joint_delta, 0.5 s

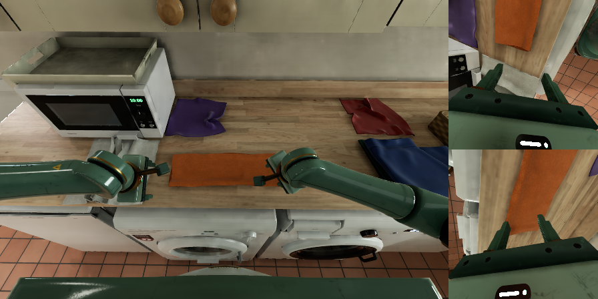R joints 39 42 -68 119 55 -99 -21, 415 -165 1000, 46 2 -89, 76 51 41, 58. L joints 66 59 -96 134 60 -89 21, 369 221 1039, 44 -1 -90, -90 1 -44, 81. Torso joints 497. Base. Head 0 52. Camera 100 0 1528, 62 0 -78, 0 -100 0

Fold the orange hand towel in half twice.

R580415473390627485320506 L550518518487634493441509 B500500500
